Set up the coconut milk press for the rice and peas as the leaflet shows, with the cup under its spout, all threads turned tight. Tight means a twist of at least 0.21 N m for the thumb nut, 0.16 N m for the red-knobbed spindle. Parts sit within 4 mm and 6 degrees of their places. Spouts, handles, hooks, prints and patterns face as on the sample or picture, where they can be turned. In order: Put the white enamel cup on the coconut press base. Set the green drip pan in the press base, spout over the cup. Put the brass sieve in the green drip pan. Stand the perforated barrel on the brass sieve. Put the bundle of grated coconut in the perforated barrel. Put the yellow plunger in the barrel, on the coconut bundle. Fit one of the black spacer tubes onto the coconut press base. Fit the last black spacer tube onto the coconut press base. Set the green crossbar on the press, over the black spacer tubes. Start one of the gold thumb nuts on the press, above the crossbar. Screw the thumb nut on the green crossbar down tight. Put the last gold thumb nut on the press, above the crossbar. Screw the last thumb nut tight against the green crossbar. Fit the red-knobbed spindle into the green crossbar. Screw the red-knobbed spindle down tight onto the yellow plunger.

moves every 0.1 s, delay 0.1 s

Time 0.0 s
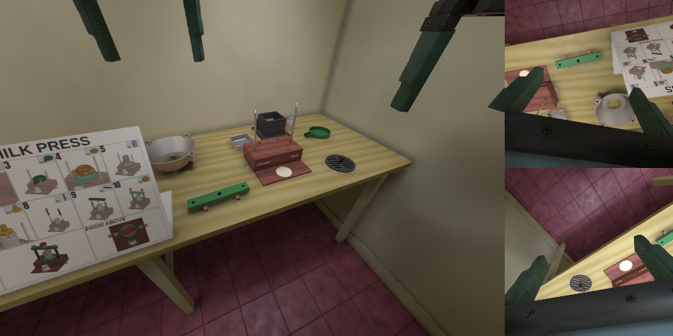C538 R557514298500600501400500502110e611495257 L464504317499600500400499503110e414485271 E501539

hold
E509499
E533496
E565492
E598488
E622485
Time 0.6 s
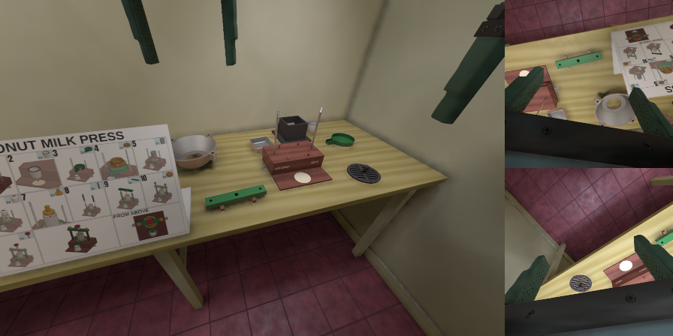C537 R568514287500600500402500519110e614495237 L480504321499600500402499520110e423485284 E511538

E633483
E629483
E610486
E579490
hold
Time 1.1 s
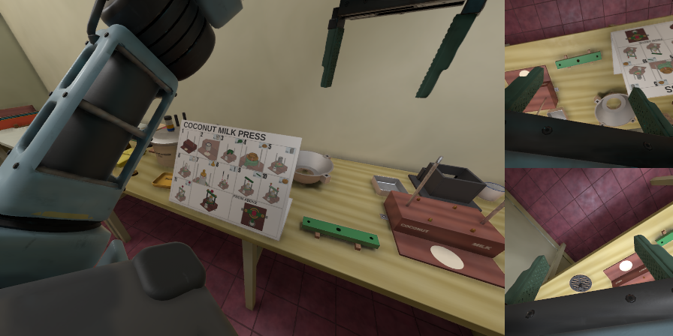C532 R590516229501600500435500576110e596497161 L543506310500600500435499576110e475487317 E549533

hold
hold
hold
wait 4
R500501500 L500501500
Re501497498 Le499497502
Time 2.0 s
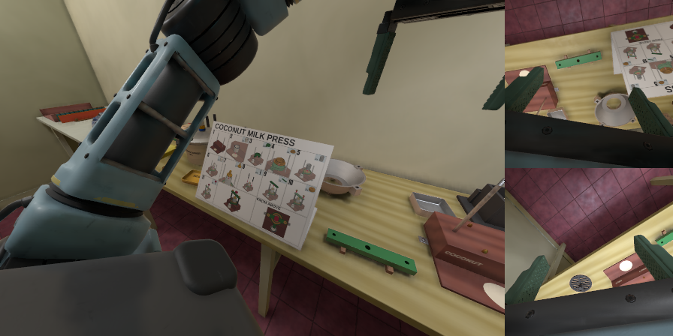C532 R590517219501600500443500582110e589498151 L551507305500600500443499582110e484487318 E555532

Re501495497 Le498495503
Re501494497 Le497493504
Re501493496 Le497492505
Re501491496 L501501500e497491505
R500502500e501491496 Le497490506
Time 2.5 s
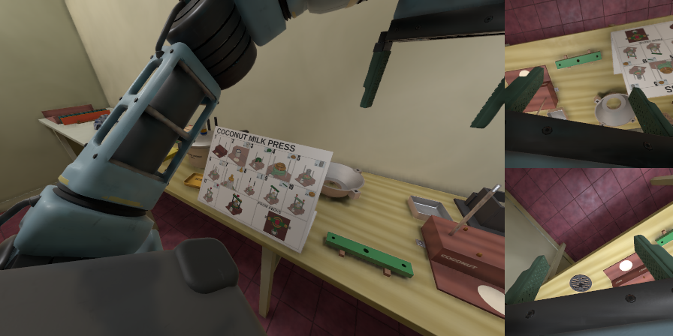C532 R591523220501600500443500582110e590501151 L552512306500600500443499582110e484490321 E555532

Re501489495 Le496489506
Re501488495 Le496488506
Re501488496 L500501501e496488506
Re501488496 Le496488505
R501500501e501488496 Le497488504
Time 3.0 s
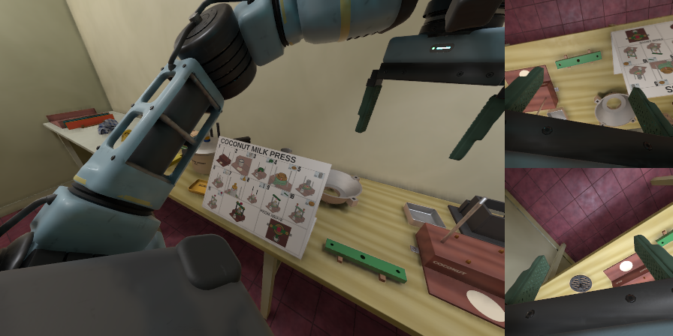C532 R593534222501600500443500582110e593506150 L555524308500600500444499583110e485495325 E555532

Re501488496 Le497487504
Re500487496 Le497486504
Re500486496 L500500500e497486503
Re499487497 L500500500e498488502
R500500500e499489497 Le498490501
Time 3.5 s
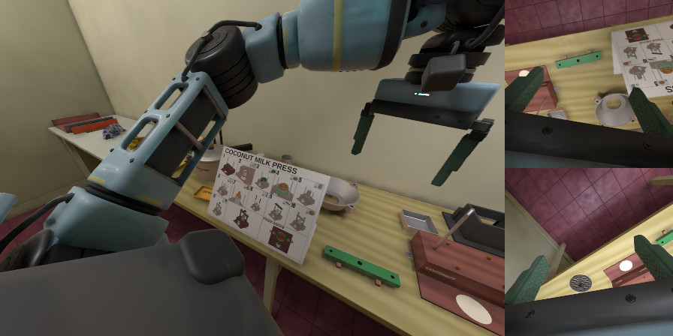C532 R597546224501600500443500582110e597511150 L558536310499600500444499583110e486500330 E555532

Re499492498 L500499500e498492501
R500499499e499493498 Le499493500
R500499499e499494499
hold
hold
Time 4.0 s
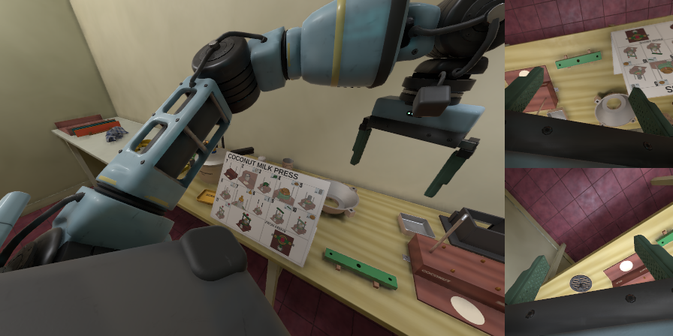C532 R599552225500600500443500582110e598512150 L560541311499600500444499583110e487501332 E555532

hold
hold
hold
B504497505
B512493513
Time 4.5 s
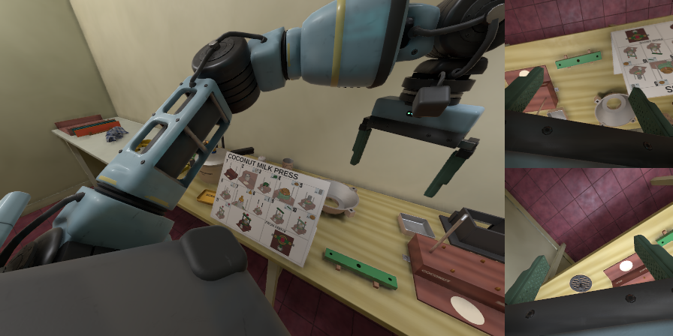C532 R599552225500600500443500582110e598512150 L560541311500600500444500583110e487501332 E555532

B521488523
B529483532
R503501501 B536479540
B543476547
B548473554
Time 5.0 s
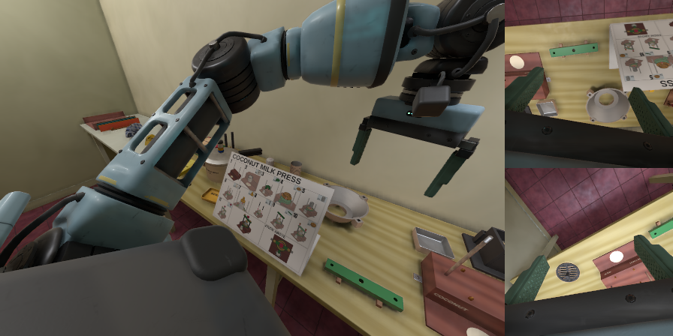C532 R599551225501600500443500582110e594512148 L560541311500600500444500583110e487501331 E555532

B553471559
B556469562
B558468564
B559468565
B559469564
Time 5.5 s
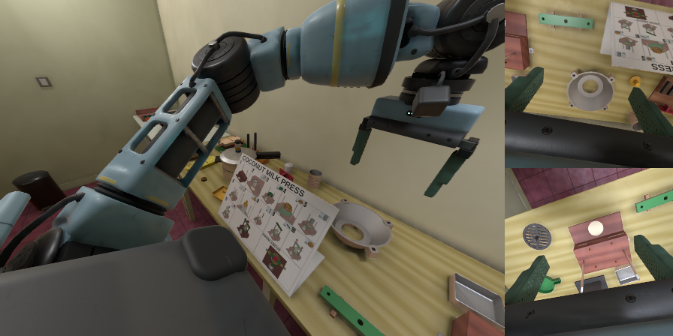C532 R599551225500600500443500582110e593512147 L560541311500600500444500583110e486501331 E555532

B556470562
B553471559
B549473554
B543476548
B537479541
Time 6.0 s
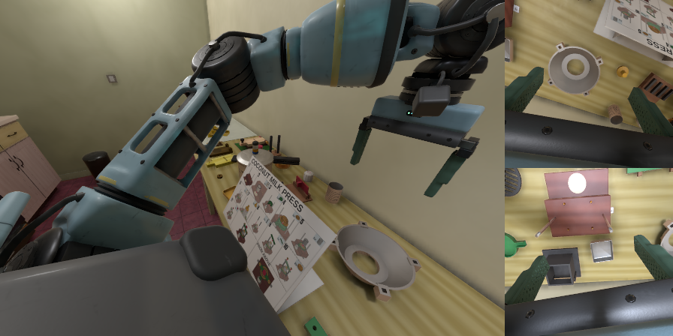C532 R599552225500600500443500582110e594512148 L560541311500600500444500583110e486501331 E555532

B529483533
B521487524
B513492515
hold
hold
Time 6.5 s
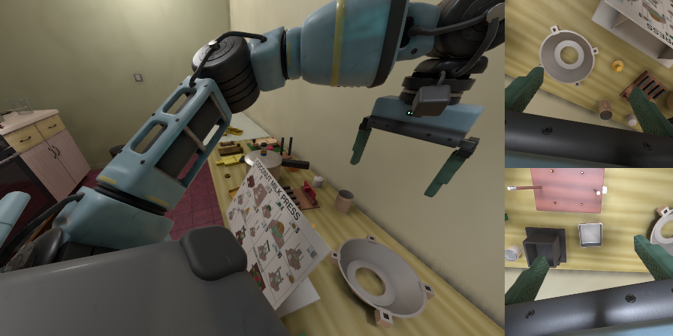C532 R599552225500600500443500582110e597512150 L560541311499600500444499583110e486501332 E555532

hold
hold
hold
hold
hold
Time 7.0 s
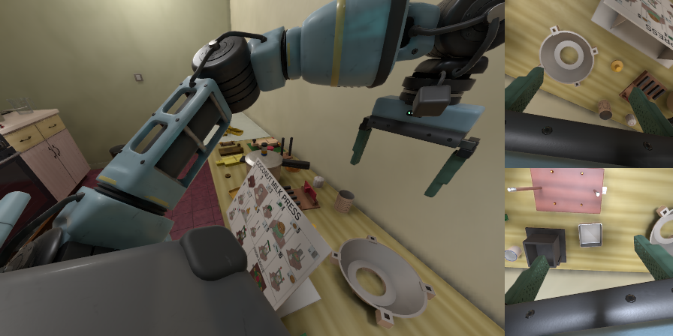C532 R599551225500600500443500582110e598512150 L560541311500600500444500583110e487501332 E555532

hold
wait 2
E499500
E485503
E459508
E425515
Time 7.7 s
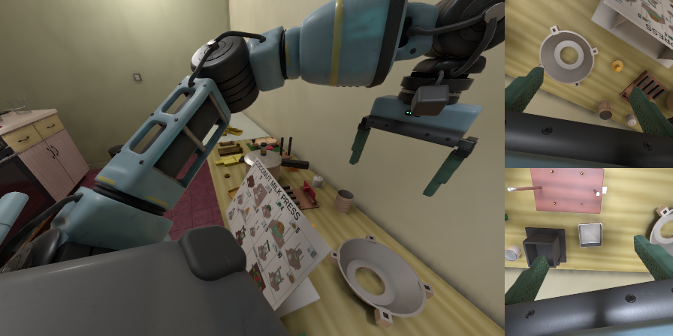C532 R599551227500600500441500581110e599512151 L559541312500600500442500582110e486501331 E554532

E394521
E370525
E357527
E356528
E368526
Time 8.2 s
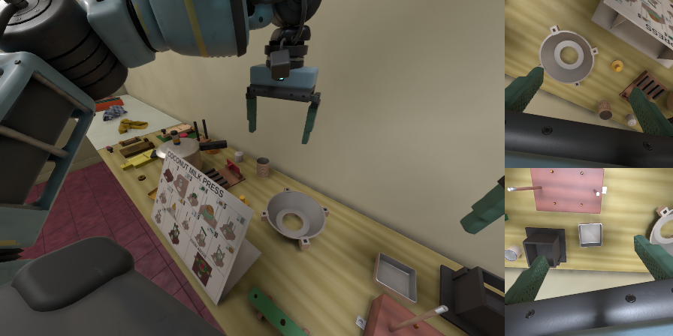C538 R582549282500600500407500537110e623509219 L503538333500600500408500538110e430498310 E522538

E389522
E420515
hold
hold
hold
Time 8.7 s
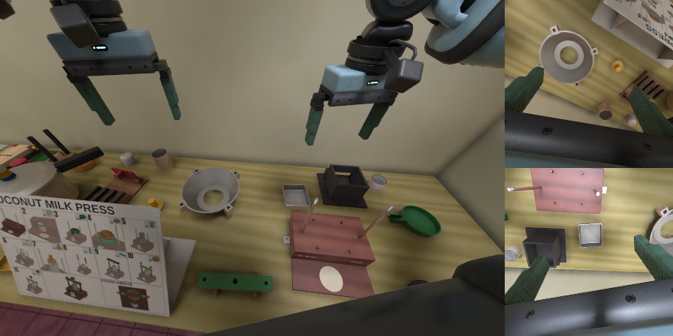C544 R539546321500600500402500482110e607506289 L445536321500600500401500483110e396496263 E489545

hold
hold
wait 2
R510501506500497500500
R522504512500494500500
R535515518500492500500
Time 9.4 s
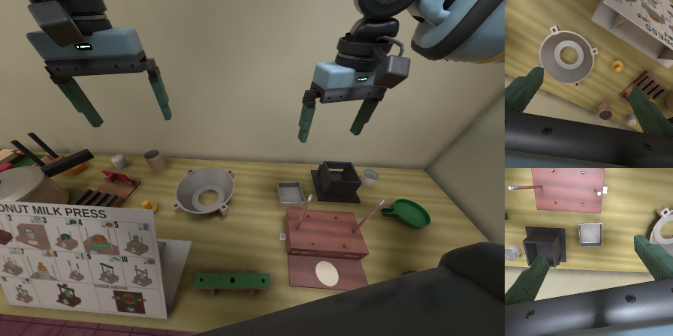C545 R539546323500600501403500478110e607507291 L443536320500600500402500481110e395496261 E488545

R543525523500490500500
R547532525500488500500e525524488
R548536526500488500500e522520487
R548537526500488500500
R548537526500487500474
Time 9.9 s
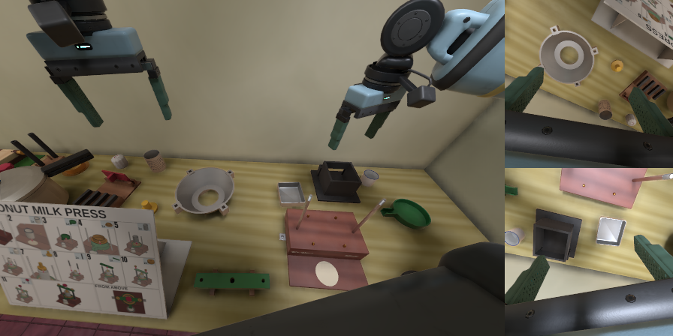C545 R561560335500600500409500459110e619518286 L443536320500600500402500481110e395496261 E488545

R548537526501487500500
R548537526501488499500
R547537526501488499500
R547537526500488500500e502511500
R547536526500488500500e498508503
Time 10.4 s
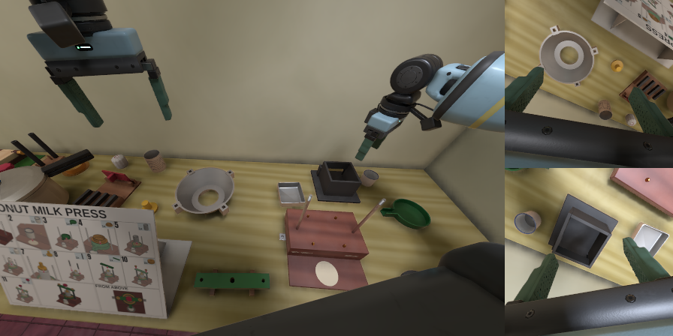C545 R588581349500600500421500439084e625529282 L443536320500600500402500481110e395496261 E488545

R546536526501488500500
R545538526501488500500
R543541525501488500500
R535544522501490500500
R527545517501493499500
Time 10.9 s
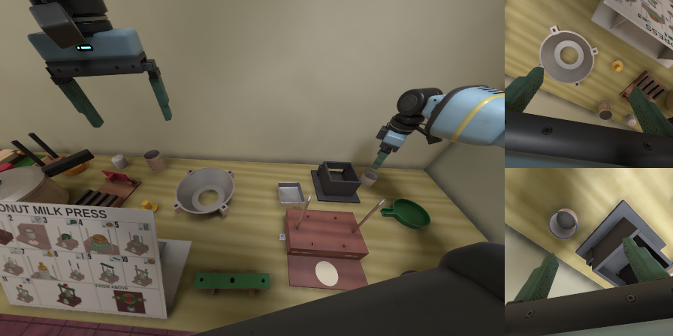C545 R614602363499600499437499422084e621537287 L443536320500600500402500481110e395496261 E488545

R518537512501495499500
R510526508501497500500
R504513504
R501504502
hold
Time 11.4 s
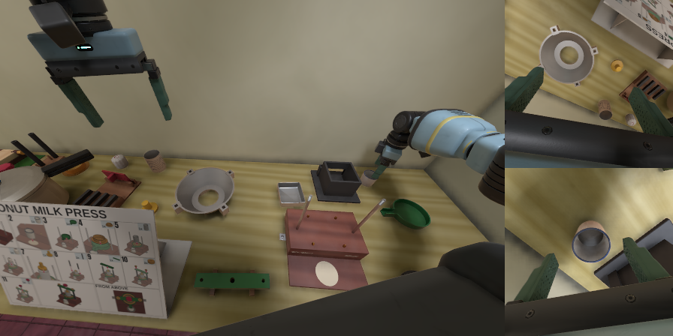C545 R624620368500600500444500417084e613546294 L443536320500600500402500481110e395496261 E488545

hold
R499500500
hold
R499504500
R497512500
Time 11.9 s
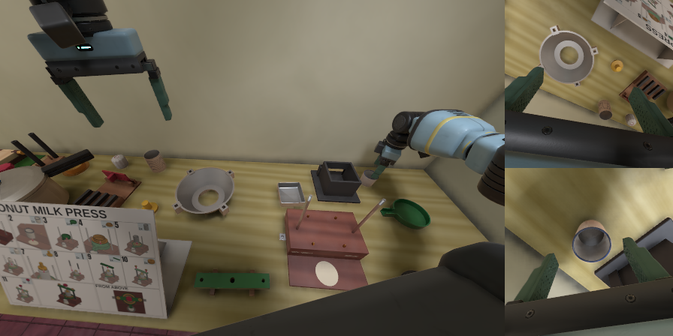C545 R624620369500600500444500417084e613546294 L443536320500600500402500481110e395496261 E488545

R496520500e495506502
R497526500
R499525500
R499521500
R500513500501500499500
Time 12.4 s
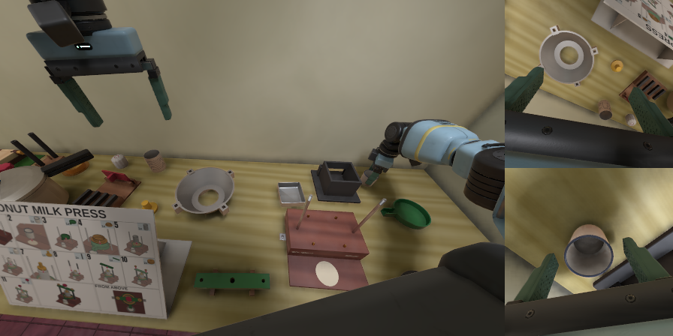C545 R622630368500600500444500417084e610551296 L443536320500600500402500481110e395496261 E488545

R500506500
R500501500500500500500
hold
R500500500500500500464
hold
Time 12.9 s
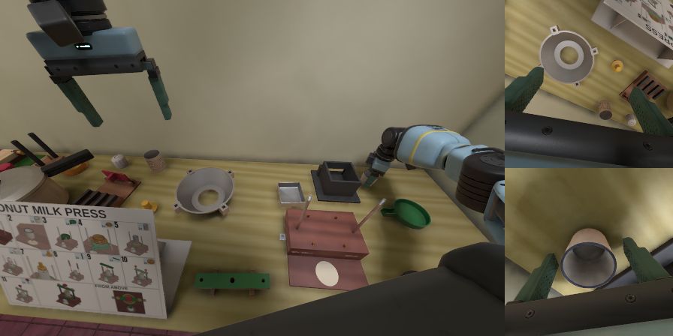C545 R622634368500600500444501417084e609553297 L443536320500600500402500481110e395496261 E488545

hold
hold
hold
hold
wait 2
R498488499
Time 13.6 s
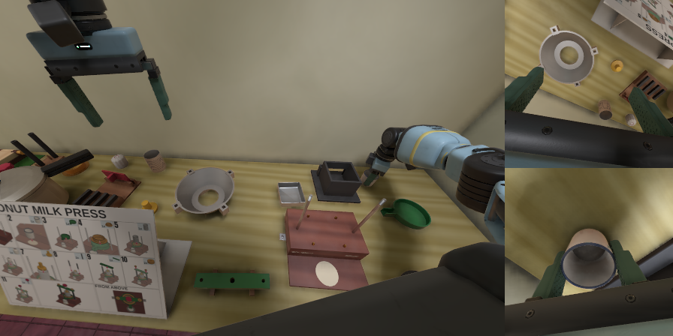C545 R622634368500600501444501417054e609553297 L443536320500600500402500481110e395496261 E488545

R496476498
R494463495
R490455493e519471488
R487448491
R483448489
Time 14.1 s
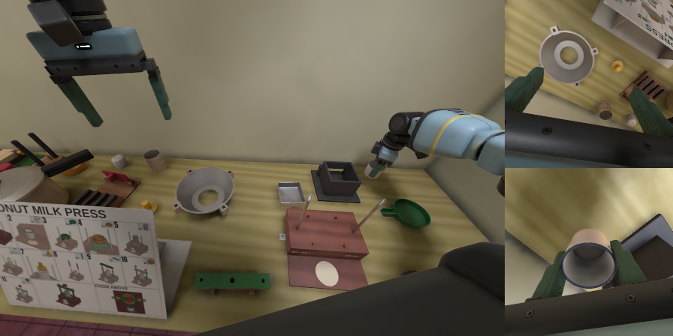C545 R619616366501600501444501417054e617544292 L443536320500600500402500481110e395496261 E488545

R473456483499500501500
R463467476
R456480471
R453491470e509495489
R454499471e505497494
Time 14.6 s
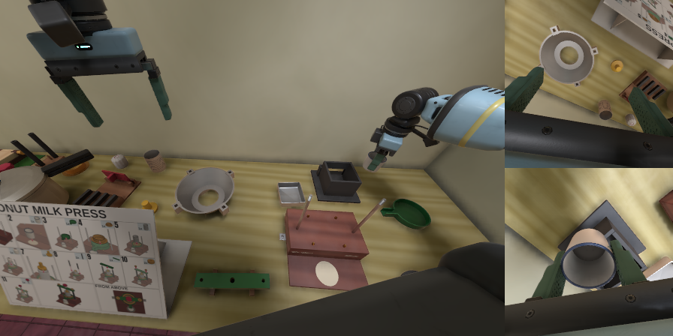C545 R600598354500600501444501417054e626535282 L443536320500600500402500481110e395496261 E488545

R460504475e503499496
R470508481499500500500
R480508488
R490507494
hold
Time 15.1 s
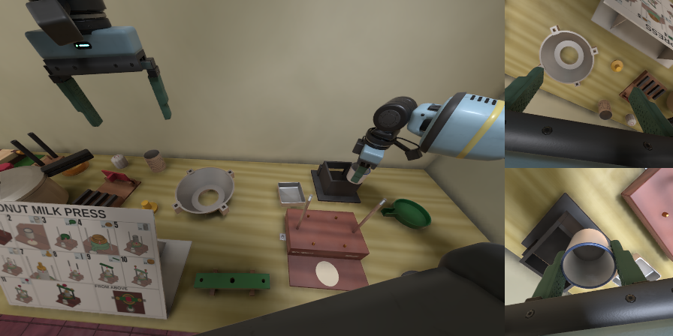C545 R584600343501600500444501417054e627534280 L443536320500600500402500481110e395495261 E488545

hold
hold
B499500496
B498500484
B496501467
B494501451
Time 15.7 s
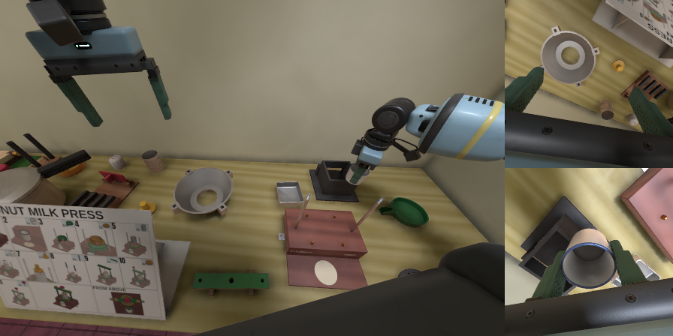C545 R583600343500600500444500417054e627534280 L443536320500600500402500481110e395496261 E488545

B492501441
B492502436
B492502438
B493501444
B495501455
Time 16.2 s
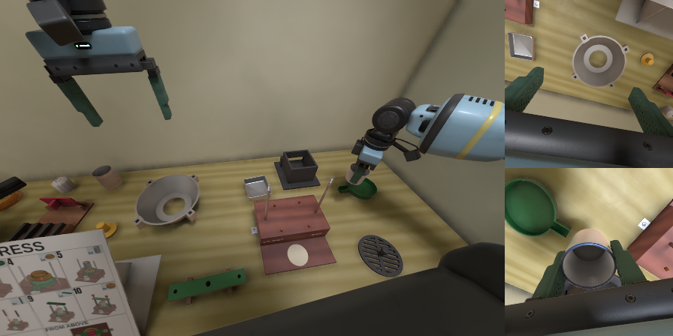C545 R583600343500600500444500417054e627534281 L443536320499600500402499481110e395495261 E488545

B497501470
B498500486
hold
hold
hold
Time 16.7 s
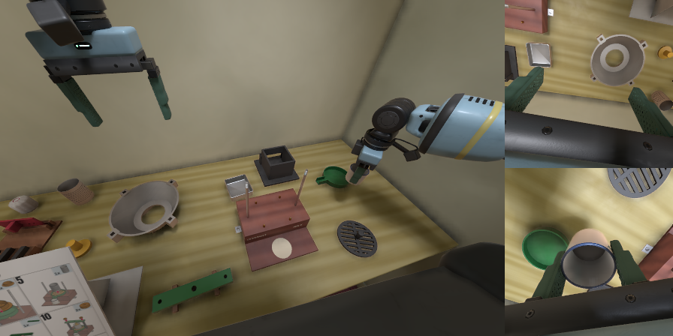C545 R583600343500600500444500417054e627534281 L443536320499600500402499481110e395495261 E488545

hold
hold
R493494491500501500500
R485490482500503500500
R474491471500504500500
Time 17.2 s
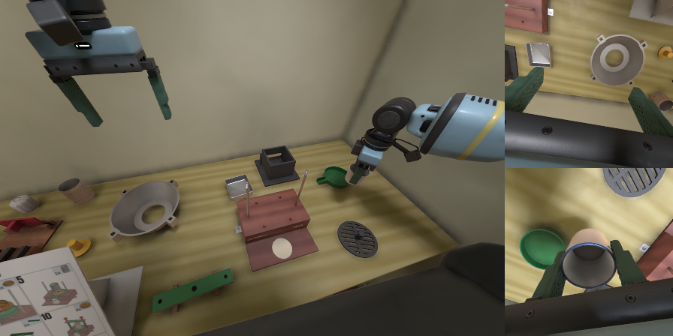C545 R581599340500600501443501418054e627534280 L443536320500600500402500481110e395495261 E488545

R465497462500505500500
R458502458500506500500
R453505457499507500500e490496512
R450506460499507500500e484493519
R447506463500507500500
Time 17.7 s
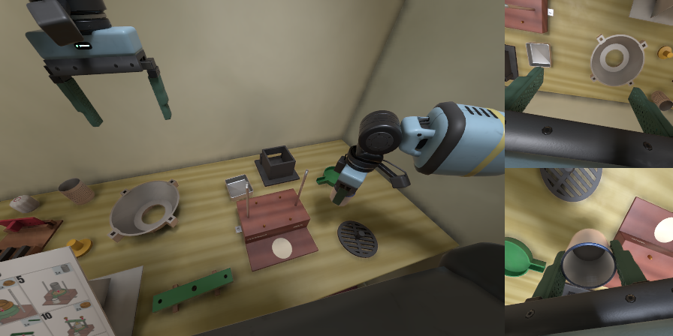C545 R559598319501600501434501425054e626533281 L443536320500600500402499481110e395496261 E488545

R445507465500507500500
R445509468500507500500e459498536
R445517473500507501500e454502536
R450527478500506501500e449510533
R463538485500504501500
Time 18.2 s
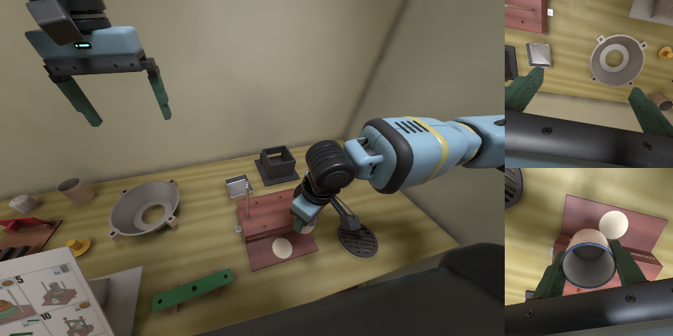C545 R530605302501600501425501434054e607532299 L443535320500600500402499481110e395496261 E488545

R478545492500503500500
R490539497
R498529500
R501515500
R501504500
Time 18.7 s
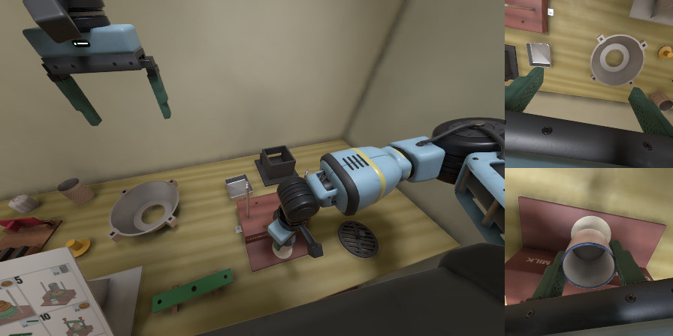C545 R521624298501600500422501437054e593543306 L443535320500600500402500481110e395495261 E488545

hold
hold
hold
R499507499500500501500
R497515498500499501500e496506501
R498517499
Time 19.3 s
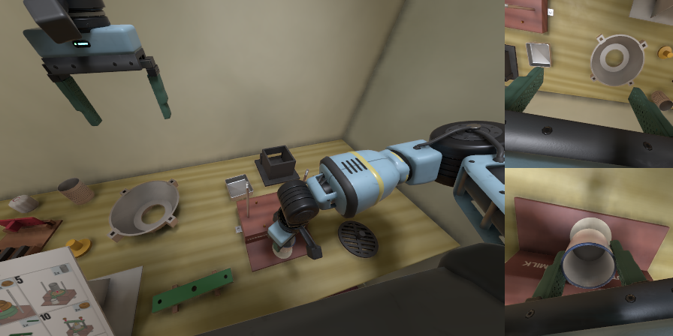C545 R521626298500600501422500437054e593545306 L443535320500600500402500481110e395495261 E488545

R500514500
R500508499
R500502500
hold
hold
R500500500
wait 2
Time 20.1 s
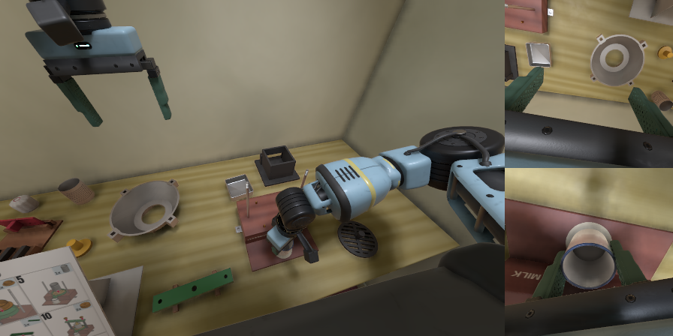C545 R521631298500600501423500436054e592548307 L443535320500600500402500481110e395495261 E488545

hold
R500500500500500500512
hold
hold
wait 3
R500488500
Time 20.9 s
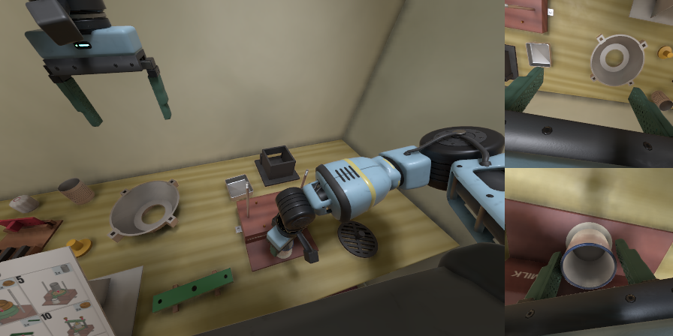C545 R521631298500600501423500436066e592548307 L443535320500600500402500481110e395495261 E488545

R500474500
R504460501499499500500
R511452502499496500500e518470493
R527456506500490500500e534471483
R543466510500485500500e547481472
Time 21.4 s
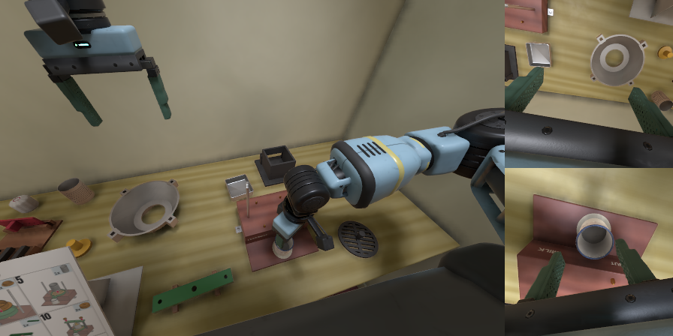C545 R524612299499600501426500432066e597538305 L443535320500600500402500481110e395495261 E488545

R553481515499482500500e553491464
R555493519499481500485e549500461
R553498526500480500500e539503463
R550500530500480499500e531504468
R545501536500480499500e519504478
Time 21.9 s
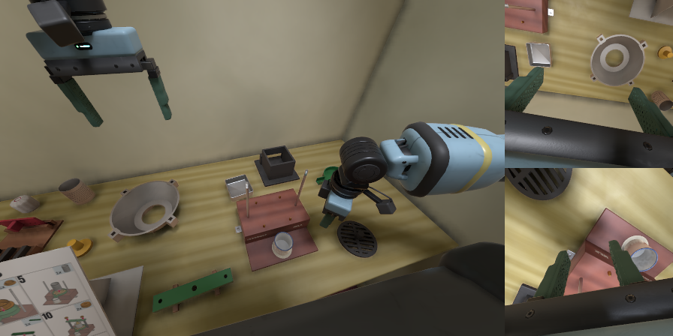C545 R553606310499600500454500411051e622534286 L443536320500600500402500481110e395496261 E488545

R540500542500479500500e511502487
R533500549500479500500e501499499
R526500552500480499500e491499511
R518499556501480499500e484497519
R511503557501479500500e477500526
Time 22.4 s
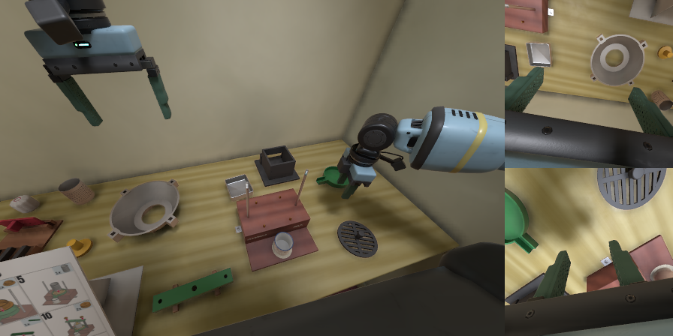C545 R572605335499600500490499400051e626535282 L443535320500600500402500481110e395496261 E488545

R505512555501480500500e471504530
R500523552501482500500e467508530
R497534543501485500500
R496541532501489499500
R496534523501492500500
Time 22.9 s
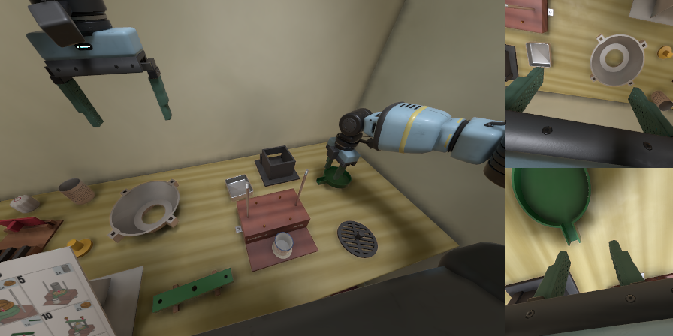C545 R574617362499600499523499403051e611538297 L443536320500600500402499481110e395496261 E488545

R496525515501495500500
R497514508
hold
hold
hold
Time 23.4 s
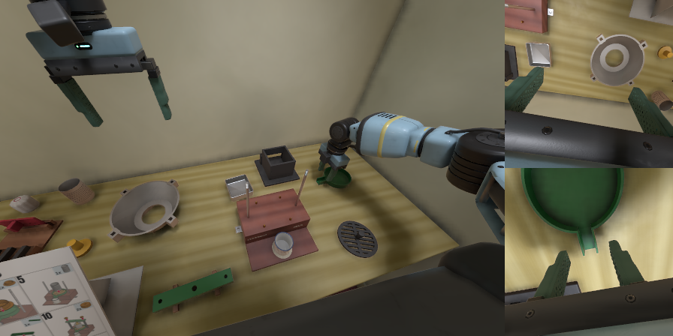C545 R573626368499600500528500404051e603545302 L443536320500600500402500481110e395496261 E488545

R499512500
R498523500500500499500
R498526500
R499522501
R500513500
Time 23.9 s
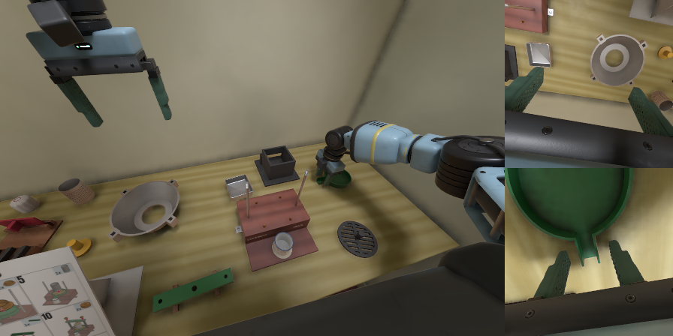C545 R572635368500600500528500404051e600550303 L443536320500600500402500481110e395496261 E488545

R500504500
R500500500
R500501500500500500464
hold
hold
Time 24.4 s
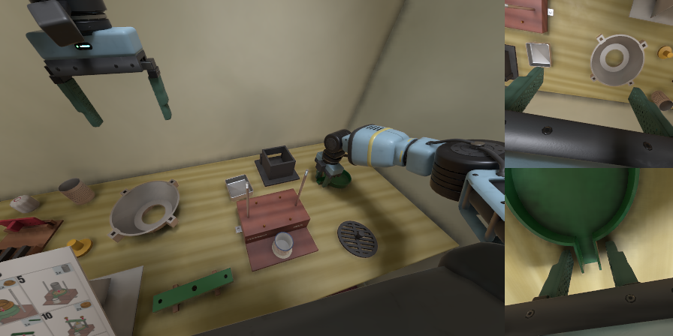C545 R572637368500600500528500404043e599552303 L443536320500600500402500481110e395496261 E488545

hold
hold
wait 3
R498487497500499500500e505489499
R496474495500497500500e511481496
R492460491500494500500e515476494
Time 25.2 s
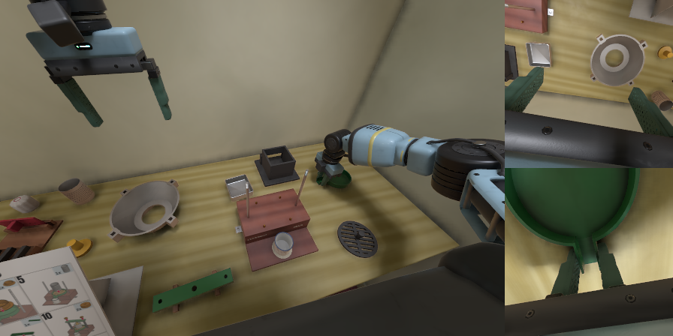C545 R572636367500600500529500404024e600550303 L443536320500600500402500481110e395496261 E488545

R488453485500490500500e516474493
R486446483500488500500e516473491
R484445480500486500500e514475491
R481447477500484500500e511475491
R479449475499482499500
